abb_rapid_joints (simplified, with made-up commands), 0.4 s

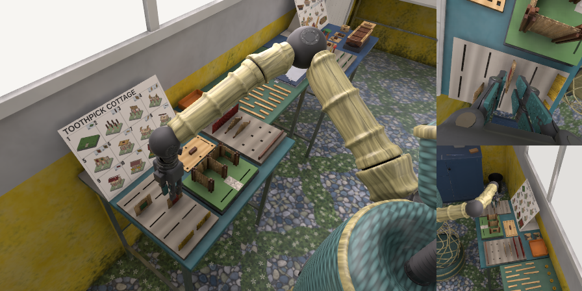R joints 119 20 62 107 -67 -67 -20, 658 58 98, 0 0 -100, -99 -10 0, 22. Torso joints 510. Camera 193 370 890, 45 -52 -72, -74 -68 3
MoveAbsJ [119.1,19.7,61.6,107.3,-67.4,-66.6,-19.8], v10, fine, tool0;
g_MoveTo 22.0;
Set_torso [510.4];

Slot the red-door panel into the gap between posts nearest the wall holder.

MoveAbsJ [119.1,19.7,61.4,107.3,-67.5,-66.5,-19.7], v10, fine, tool0;
